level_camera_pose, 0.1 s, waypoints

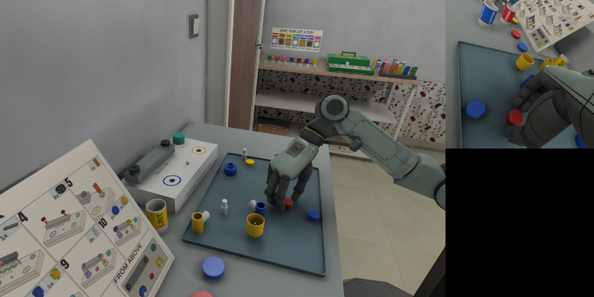R 192 462 562, 0 100 0, -85 0 -53, 39, tips 20 27 149, 30 86 150, 8 85 150, -14 49 80. Base. Camera 1291, 2 49 87, 100 -4 0
R548616390500600500415500447039t500500500i500500500m500500500r500500500 B500500500

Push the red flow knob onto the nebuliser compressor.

R548616390500600500415500448040m500500499
